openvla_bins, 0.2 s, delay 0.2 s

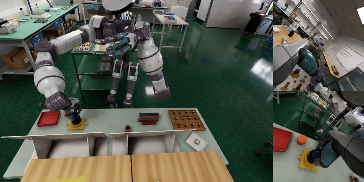R -408 152 927, -6 78 63, 13 -62 78, 42, tips 19 24 153, 30 89 154, 5 85 155. L -137 -209 649, -92 30 -23, -37 -55 75, 119, tips 21 13 152, 30 -130 154, 6 -130 154. Camera 826, 7 -78 -62

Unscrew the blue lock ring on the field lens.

128 128 128 128 128 128 108 129 125 128 128 131 128 128 133 128 128 128 128 128 128 128 255 128 128 128 128 128 128 128 128 128
